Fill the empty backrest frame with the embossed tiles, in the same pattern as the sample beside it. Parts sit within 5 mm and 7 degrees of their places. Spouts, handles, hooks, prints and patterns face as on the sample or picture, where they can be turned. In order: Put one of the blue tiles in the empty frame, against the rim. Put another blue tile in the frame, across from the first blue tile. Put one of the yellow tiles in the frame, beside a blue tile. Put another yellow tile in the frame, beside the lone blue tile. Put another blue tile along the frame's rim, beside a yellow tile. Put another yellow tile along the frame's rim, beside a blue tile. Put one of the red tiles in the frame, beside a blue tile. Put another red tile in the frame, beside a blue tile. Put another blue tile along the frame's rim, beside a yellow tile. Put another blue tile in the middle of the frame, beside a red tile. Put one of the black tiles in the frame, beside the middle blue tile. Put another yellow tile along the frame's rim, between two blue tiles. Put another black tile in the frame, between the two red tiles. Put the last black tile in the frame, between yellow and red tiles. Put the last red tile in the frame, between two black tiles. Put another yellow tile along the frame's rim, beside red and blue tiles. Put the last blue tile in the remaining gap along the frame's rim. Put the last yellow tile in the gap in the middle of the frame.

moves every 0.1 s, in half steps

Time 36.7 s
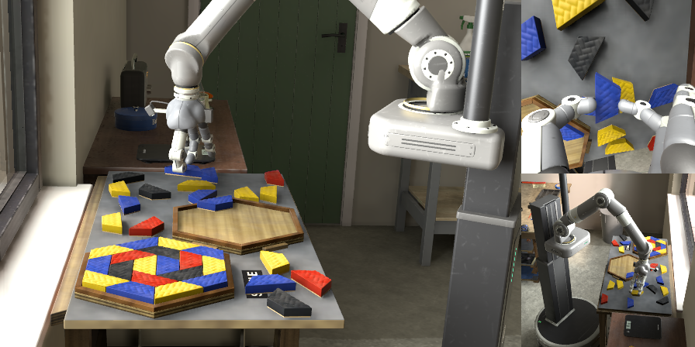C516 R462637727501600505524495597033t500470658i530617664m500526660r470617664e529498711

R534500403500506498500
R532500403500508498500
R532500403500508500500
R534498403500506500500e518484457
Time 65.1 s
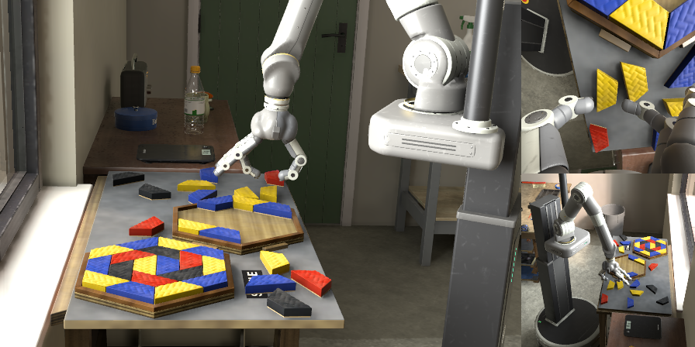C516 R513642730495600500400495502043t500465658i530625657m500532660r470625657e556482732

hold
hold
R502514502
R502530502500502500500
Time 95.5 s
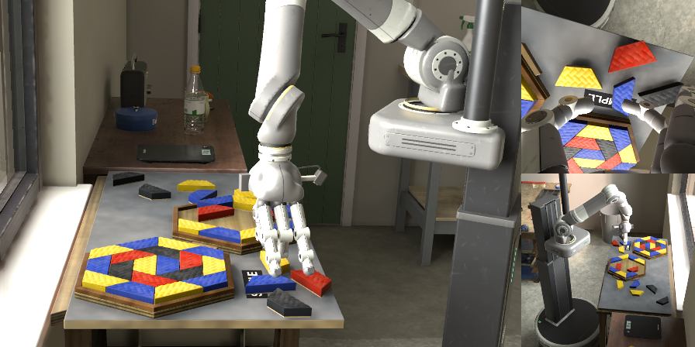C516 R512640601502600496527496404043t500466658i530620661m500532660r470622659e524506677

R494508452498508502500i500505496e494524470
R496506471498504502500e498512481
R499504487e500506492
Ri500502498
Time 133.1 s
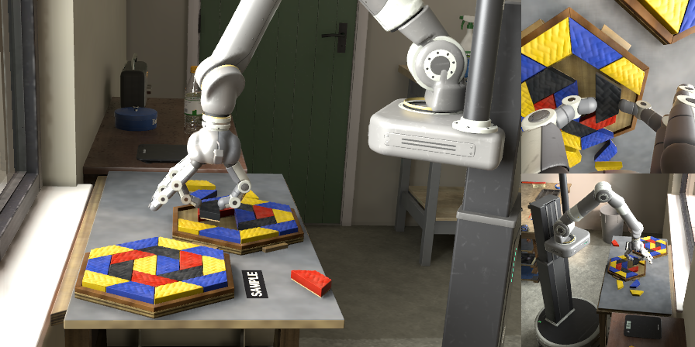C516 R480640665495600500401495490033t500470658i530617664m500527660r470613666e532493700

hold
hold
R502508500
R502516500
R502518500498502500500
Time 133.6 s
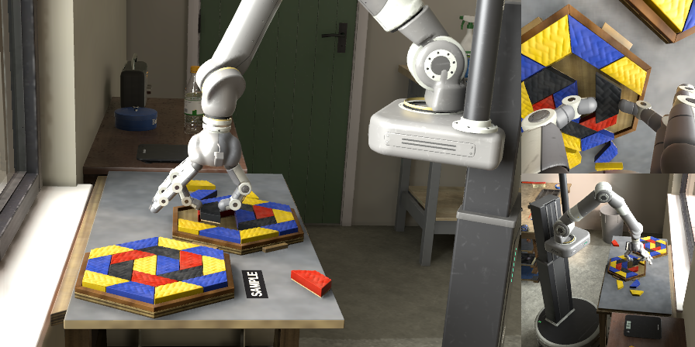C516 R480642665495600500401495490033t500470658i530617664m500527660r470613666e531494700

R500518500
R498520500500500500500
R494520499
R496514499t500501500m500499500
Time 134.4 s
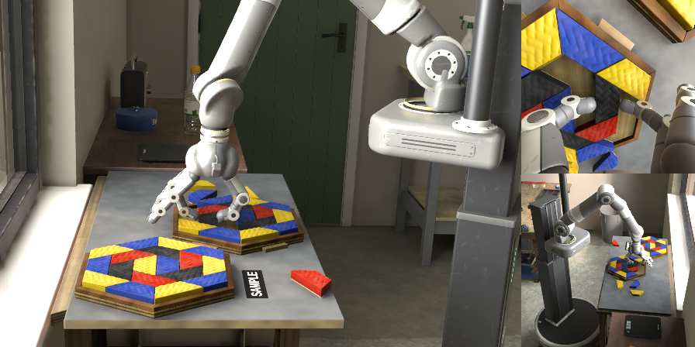C516 R479647665495600500401495490037t500468658i530617664m500529660r470613666e528497699

Ri500504497m500503500r500506496
R502498500i500506495r500508494
R502492500r500508494
R502482498i500503497r500506495e508492510
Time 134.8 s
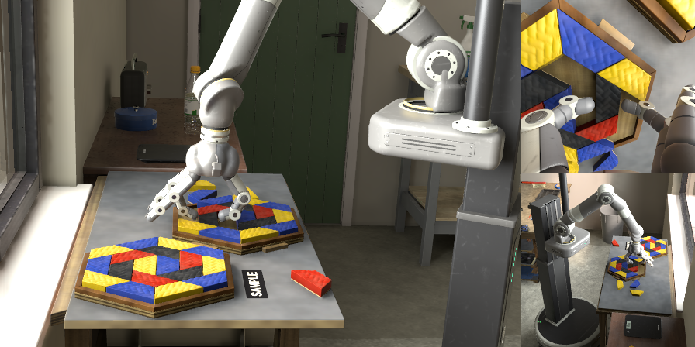C516 R479647665495600500401495490042t500466658i530622660m500531660r470620660e528497699

R511472486500498500500i500503497r500504497
R523468472500494500500i500504496
R539470451500490500500r500501499
R553478436500486500500
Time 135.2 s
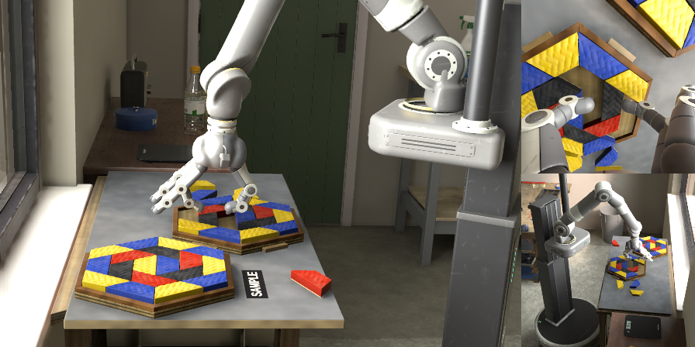C516 R483641660495600499401495487042t500466658i530621660m500531660r470625657e533492697

R563488426500484500500i500505496
R567496420500482500500
R567500419500482500500i500503497
R567502419500484498500
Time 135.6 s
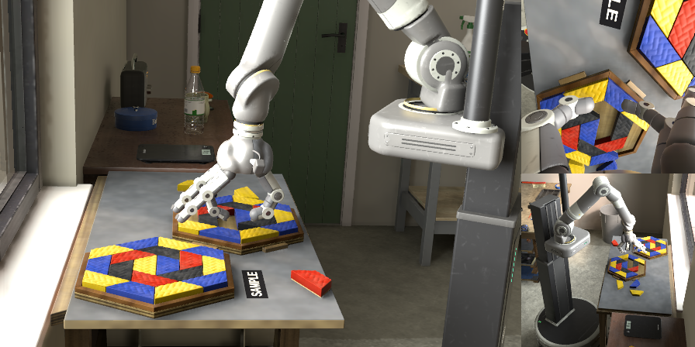C516 R498639641494600499404494473042t500466658i530625657m500531660r470624657e537489687

R569500419500484498500
R567500419500484500500
R567500419498482500500e512504456
R569500419498482500500e509506457
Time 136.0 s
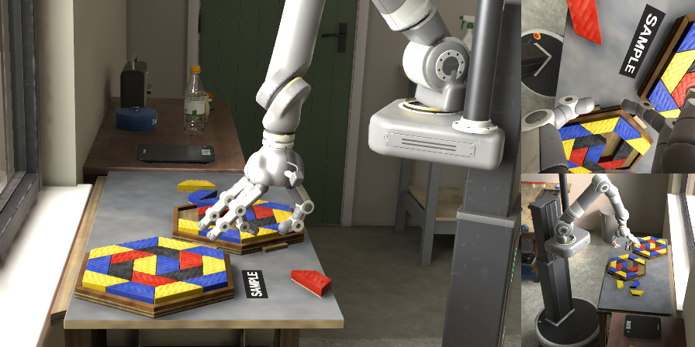C516 R513639623495600498408495461042t500466658i530625657m500531660r470624657e541489675

R567502419500484500500
R567506420500484500500
R561510427500484500500
R550510439498486500500
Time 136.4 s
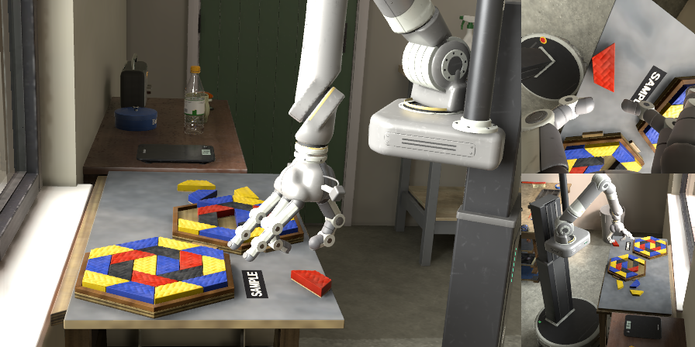C516 R527640605495600498414495450042t500466658i530625657m500531660r470624657e544491663

R536510457498490500500
R522506474
R511504488
hold
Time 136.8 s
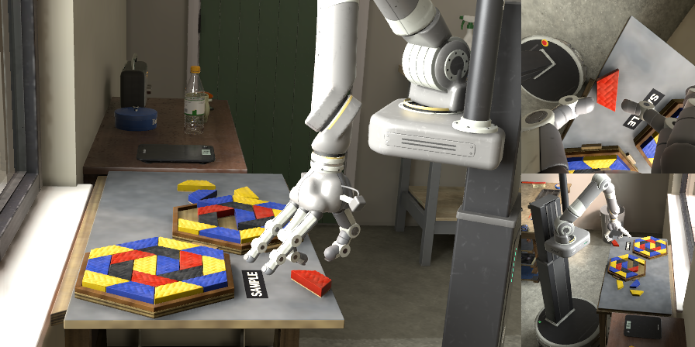C516 R533642598495600497416494446042t500466658i530625657m500531660r470624657e545493658

R500500502500498498500
hold
hold
R500514500
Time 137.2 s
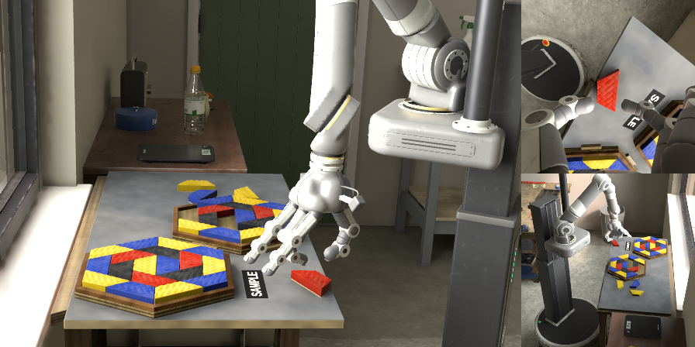C516 R533642599496600498416495445042t500466658i530625657m500531660r470624657e544493659

R500530500
R500536500
R500532500t500505500m500496500
R502522500t500506500m500495500
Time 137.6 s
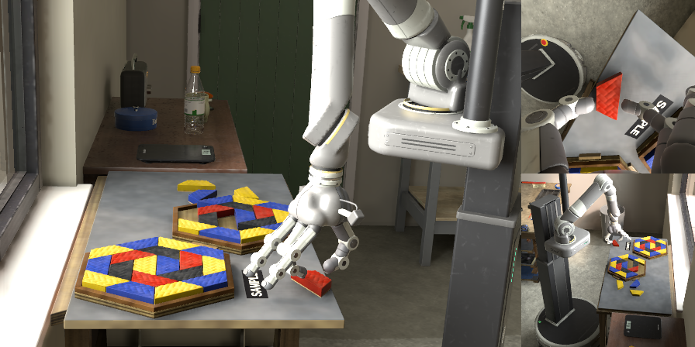C516 R533649598496600498416496445040t500467658i530625657m500531660r470624657e543498655

R500510502m500495500
Rt500504500m500495500
R500500500t500499500i500499501m500499499
Ri500495504m500498498r500496504
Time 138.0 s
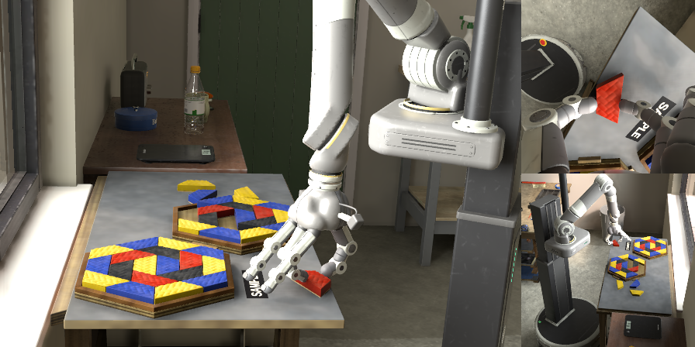C516 R533650599496600498416495446033t500470658i530624657m500527660r470624657e542498654

Rt500501499i500493506m500496498r500494505
Ri500492506m500497499r500493506
R502498500i500494505m500498500
R502496500i500495504r500495504
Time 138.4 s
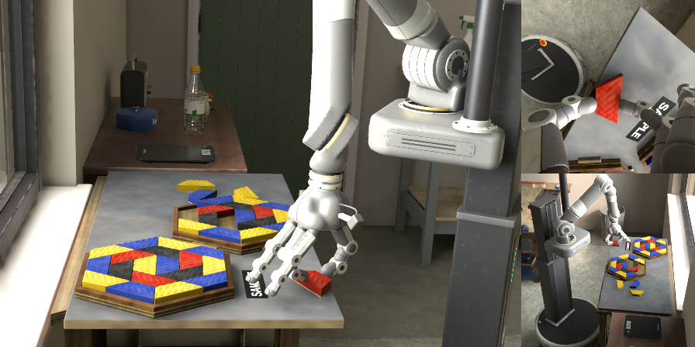C516 R533650599496600498416495446033t500470658i530617663m500527660r470618663e543498654

R500490500
R500482502m500497499
R496472507500502500500
R491464514500506500500
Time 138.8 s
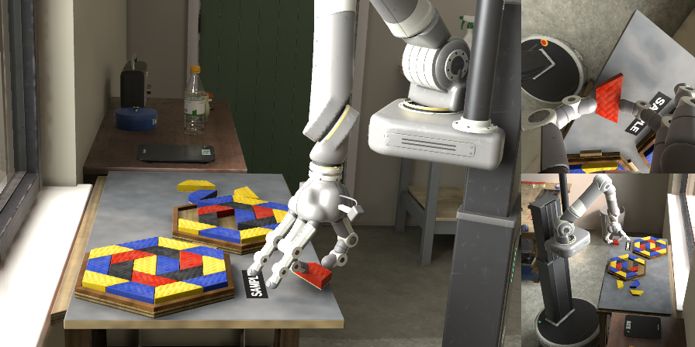C516 R532645600496600498416495447033t500470658i530614666m500527660r470614666e544496656

R477460530500512500500
R465462550500520498500
R452470571500530498500
R441480583500534498500
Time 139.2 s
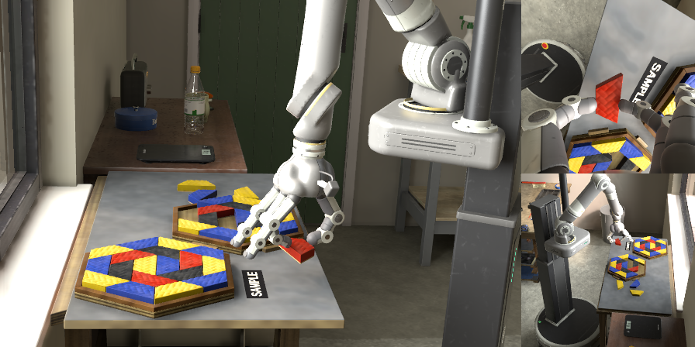C516 R524638612496600498407496462033t500470658i530614666m500527660r470614666e545489666

R437490589501536496500
R437496589503538497500e484494556
R437500589502538498500
R437500589500536498500
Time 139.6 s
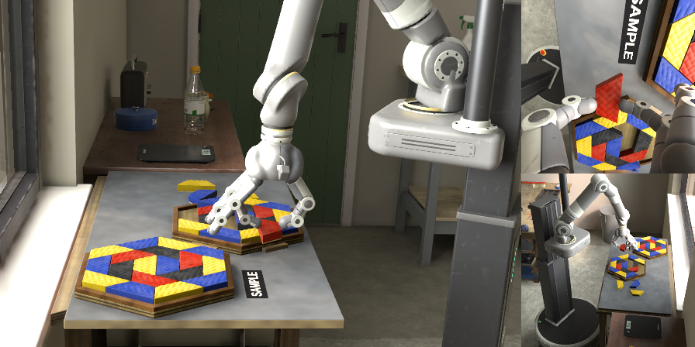C516 R512637629498600500401498487033t500470658i530614666m500527660r470614666e542487679

R437502589500536498500
R437506589500536498500
R444510580500536498500
R452512569500538498500
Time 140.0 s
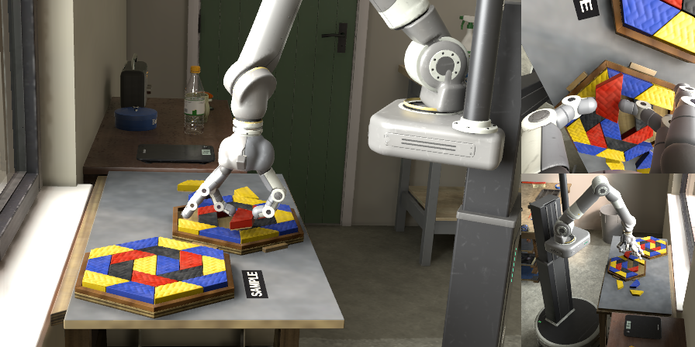C516 R497639650500600500402500519033t500470658i530614666m500527660r470614666e538488689

R467510548500538500500
R479506528502538500500
R492504510502546500500
R498502502500560500500
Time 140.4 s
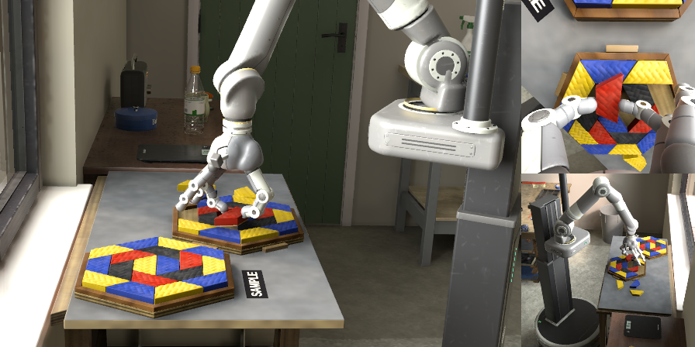C516 R493640656500600500414500551033t500470658i530614666m500527660r470614666e537489690

R500500500500574502500
R500498500502582502500e511494476
R502498500502584500500
R500498500500586500500
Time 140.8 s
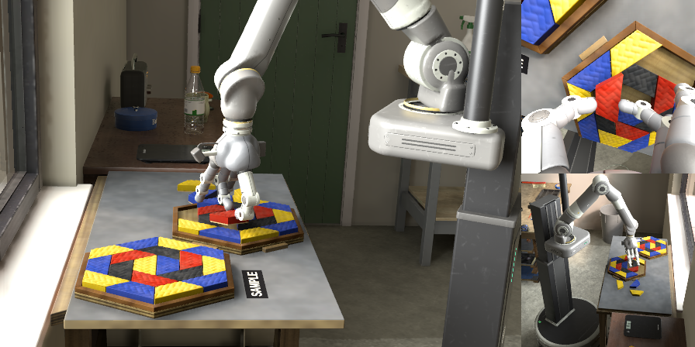C516 R493640656500600501461500592033t500470658i530614666m500527660r470614666e539488685

R500500500500586500500
R500500500500584500500
R500500500500576502500
R500500500502566500500
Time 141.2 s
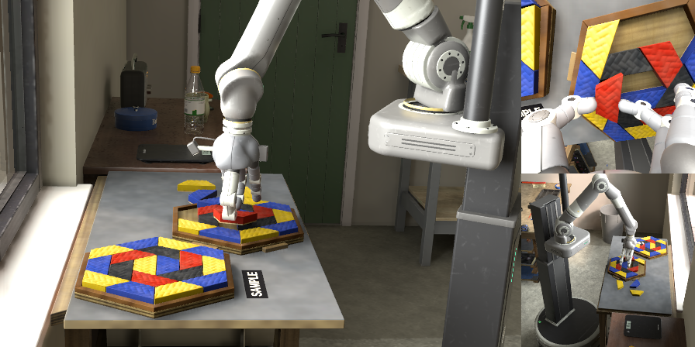C516 R493640656500600500521500598033t500470658i530614666m500527660r470614666e541488678

R500500498506548499500
R500500498509530498500
R500500498507514497500
hold
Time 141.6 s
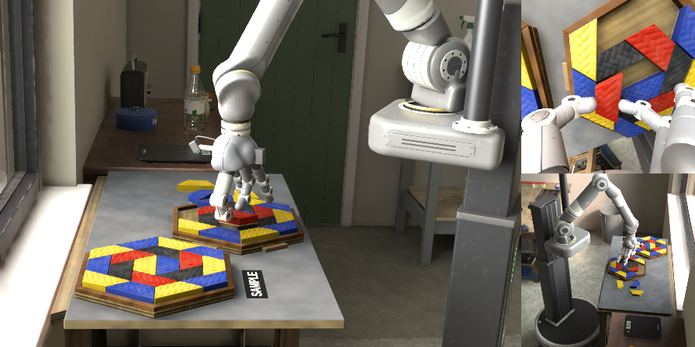C516 R493640655502600505541495591033t500470658i530614666m500527660r470614666e543489672

R500498502
R500498502500500500500
R500500500
R500508500
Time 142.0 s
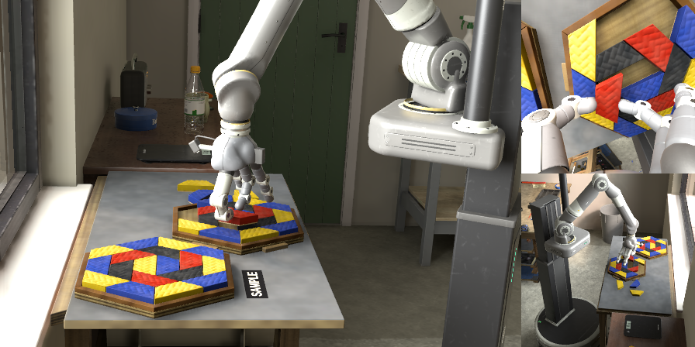C516 R493640656502600505541495591033t500470658i530614666m500527660r470614666e543489672

R502514500
R502518500
R502518500
R500512500
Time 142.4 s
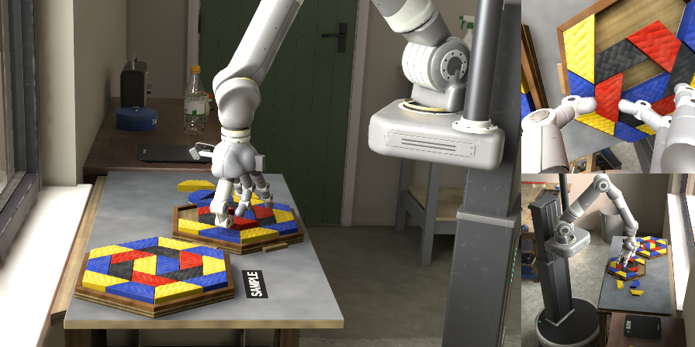C516 R494644656502600505541495591033t500470658i530614666m500527660r470614666e541491671

R498506498
hold
R500502500
R500502500
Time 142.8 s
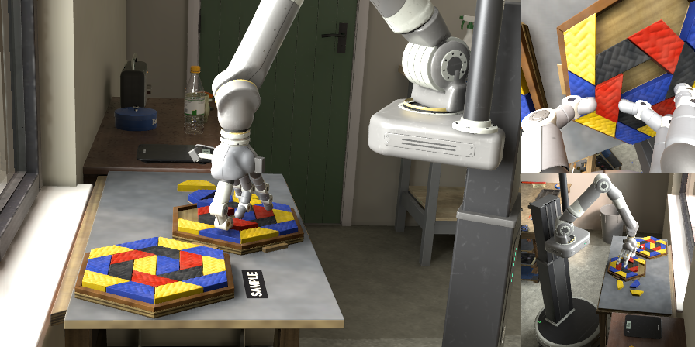C516 R494645655502600505541495591033t500470658i530614666m500527660r470614666e540491670

hold
hold
Rm500498500
R500502500t500501500m500499500
Rt500499500m500501500
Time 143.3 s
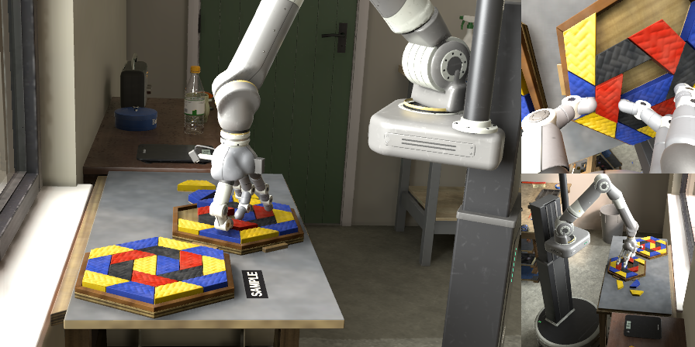C516 R493645655502600505541495591033t500470658i530614666m500527660r470614666e540492670

Rt500497500m500502500
Rt500496500i500501500m500504500r500501500
Ri500506496m500504500r500505496
Ri500508494r500507494
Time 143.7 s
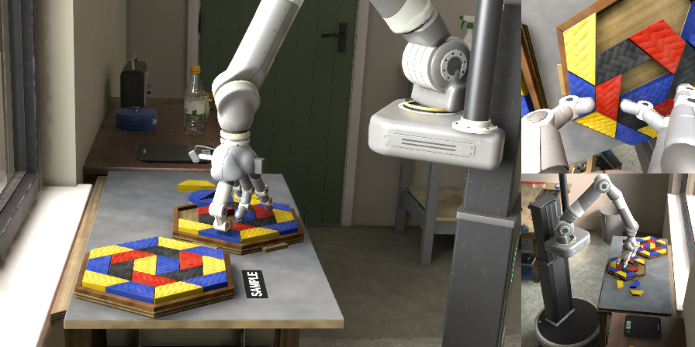C516 R493645655502600505541495591040t500467658i530618663m500530660r470616665e540492670

Ri500507494r500508493
R502498502i500505495r500509492
R502494502r500508493
R499486504i500502498r500505496
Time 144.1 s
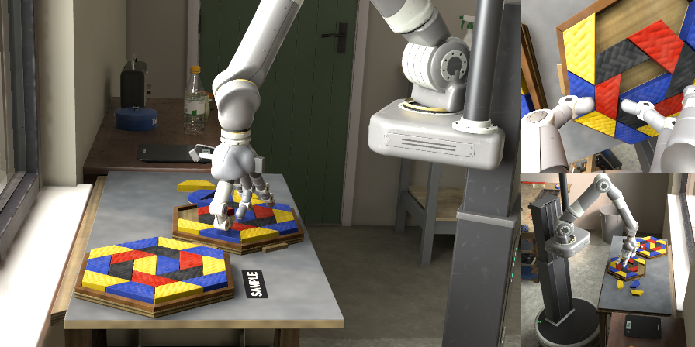C516 R494645656502600505541495591042t500466658i530623658m500531660r470621660e540491671

R494478517500498500500r500504496
R488474536500494500500i500501499r500501498
R480476563498490500500r500501499
R473482584498488500500
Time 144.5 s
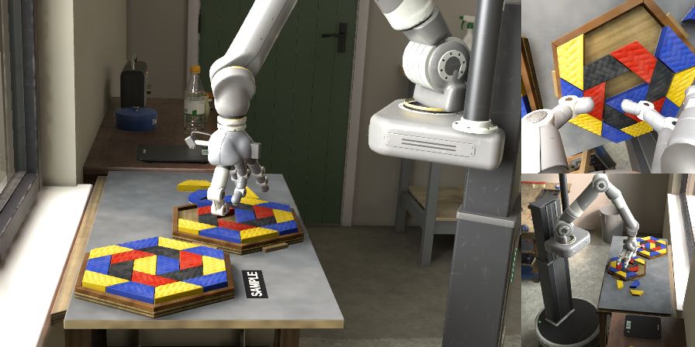C516 R491640663502600504537495593042t500466658i530624657m500531660r470624657e541488677

R470490598498486500500
R469498604498484500500
R467500605498482502500
R467500605500482502500
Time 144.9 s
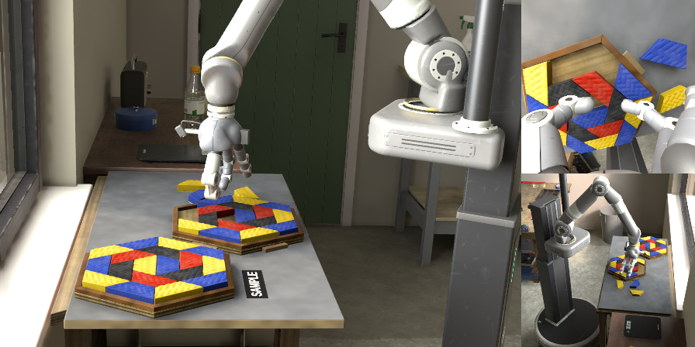C516 R484639686501600503525497597042t500466658i530624657m500531660r470625657e538488691

R467500605500484500500e484508570
R467500605498484500500
R466500607498484502500
R467500605500484502500
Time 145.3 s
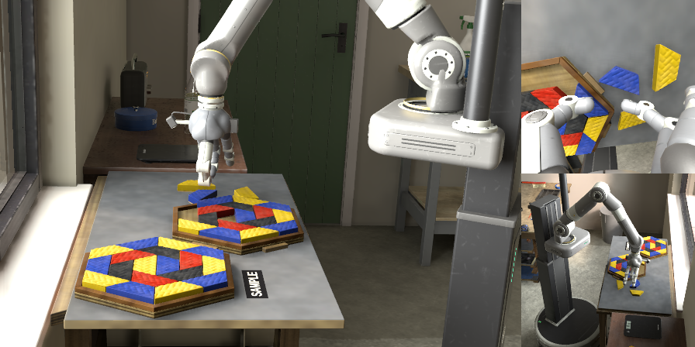C516 R477639709500600501512498599042t500466658i530624657m500531660r470625657e535490707

R467502603500484500500
R467506601498484500500
R471510594498486502500
R476510581500488502500
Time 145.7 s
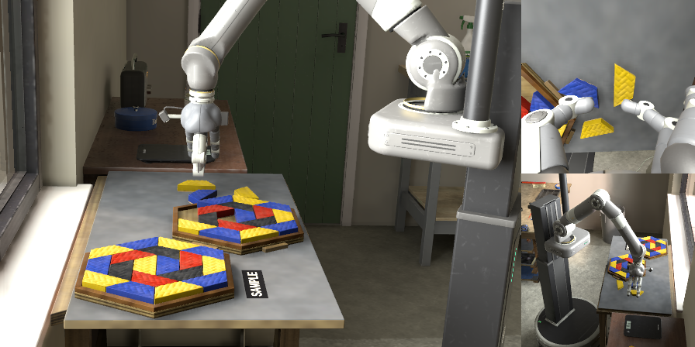C516 R469640734500600500499500600042t500466658i530624657m500531660r470625657e533495721

R482510555500492500500
R489508532500494500500
R495504515
hold
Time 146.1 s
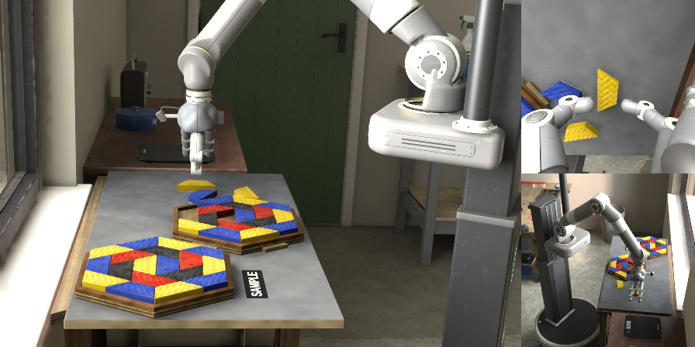C516 R467642740500600500495500600042t500466658i530624657m500531660r470625657e532499726

hold
hold
R500514500
R500530500
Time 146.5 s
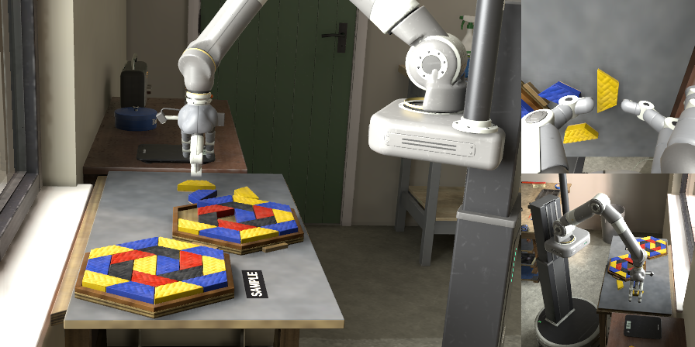C516 R467643740500600500495500600042t500466658i530624657m500531660r470625657e531500726

R500536500
R502532498t500505500m500495500
R502522498t500506500
R500512500m500495500
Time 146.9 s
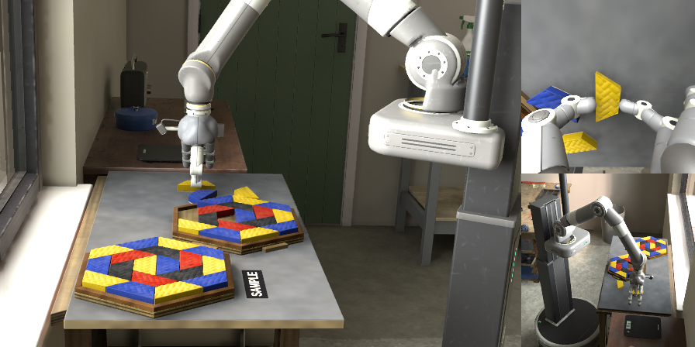C516 R467650740500600500495500600034t500470658i530624657m500527660r470625657e528504727

Rt500504500m500496500
R500500500t500499500m500498500
Rt500500499i500497503m500497499r500496504
Ri500495504r500494505
Rt500502499i500494505m500497499r500494505
